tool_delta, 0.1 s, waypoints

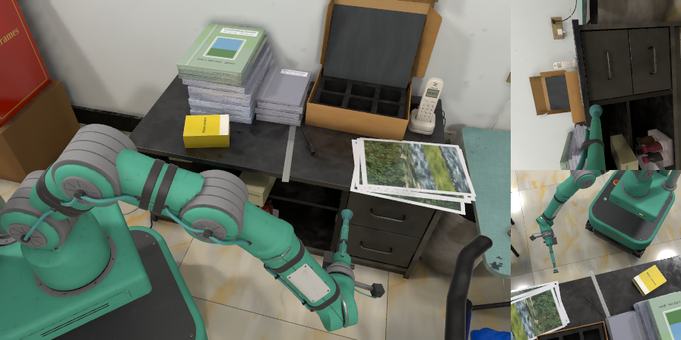R 244 856 686, 26 14 96, 1 99 -15, 40. Camera 994, -1 71 71, 100 1 0

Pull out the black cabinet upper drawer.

R532528497513501504500
